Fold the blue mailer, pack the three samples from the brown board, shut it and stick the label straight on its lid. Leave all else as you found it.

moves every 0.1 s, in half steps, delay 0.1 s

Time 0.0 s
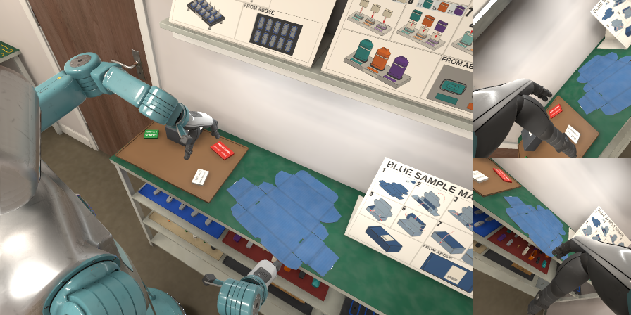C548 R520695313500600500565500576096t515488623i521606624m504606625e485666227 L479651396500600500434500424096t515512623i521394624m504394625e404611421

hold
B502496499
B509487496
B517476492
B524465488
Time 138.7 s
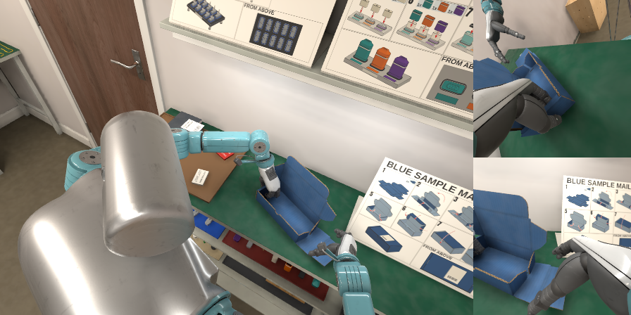C548 R575707348466581547581500559096t515487623i521606624m504606626e562667239 L534722406497598522441481578005t515463623i521443625m503443624e454669414

R499520412t500514501i500489501m500489500 Lt503474488i499511496m501509496
R499532418502500501500t500513501i500487500m500488500 Lt503473487i499511495m501509495
R500554437i500489500m500488500 Lt503470485i499514495m501511495
R500568458501500502500i500489500m500488500 Li500514494
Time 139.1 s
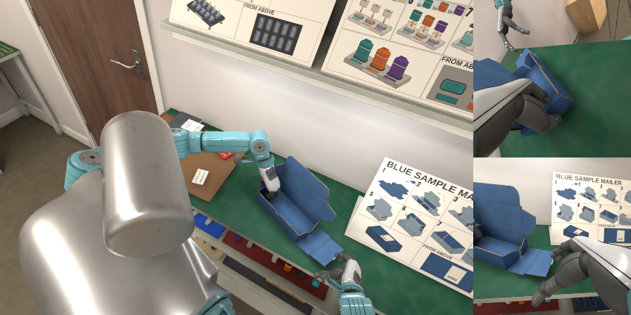C548 R575712330466581548581499558077t515501624i521592625m504594625e558655225 L534722406497598522441481578004t515462623i520443624m504443623e454669414

R497564489i500488500m500488500 Li500514495
R493548510t500501498i500495500m500490500 Lt503472486i500513495
R489524524t500507499i500495500m500495500 Lt503473487i499512496
R483510528494500498500t500510500i500497500m500497501 Lt502475488i499511496m500510495
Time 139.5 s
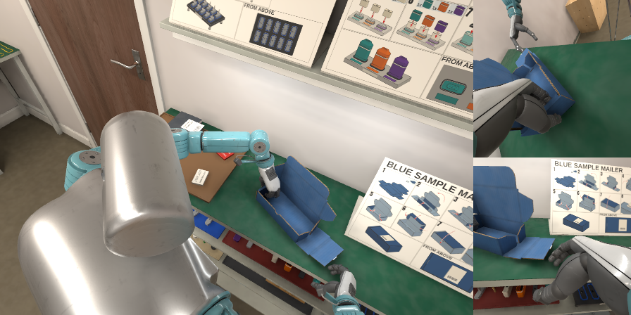C548 R574722329466580549581498558060t515505625i521581625m505579624e557658224 L534722406497598522441481578004t515462623i521443624m505443623e454669414

R477484535475500486500t500501500i500499500m499501502e512526531 Lt502476489i499510496
R477454537454500472500t500507500i500492499m499497501 Lt502477490i500509497m500509496
R480432538445498461500t501520497i500485497m500493499 Lt502478491i500508497
R478430539442494456500t502534493i499478495m500488497 Lt502479491i500507497
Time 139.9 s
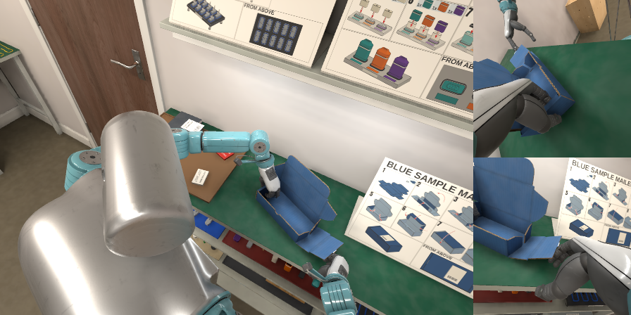C548 R571717335478593530581500558048t515513625i521575625m504577625e559664231 L534722406497598522441481578004t515462623i521443624m504443623e454669414

R477434541446486457500t500499500i500506501m500503501 Lm501508496
R479440544467468471500i501515503 Lt502480491i500506498
R481448544487448488500i501520503m500508502 Lt502479491i500507498
R484460547499440498500i501512501 Lt502477490i499509497m500509496
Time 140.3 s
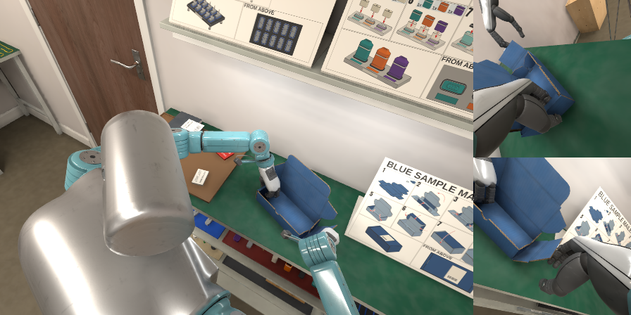C548 R567705343501600500570500571041t515520624i521576626m504576626e565672254 L534722406497598522441481578004t516462623i521443624m505443623e454669414

R488472555501436498500 Lt501476489m500509495
R486486563505430489500
R484498562509424482500i500500499 Lt501477490
R488506555506420487500i500499499
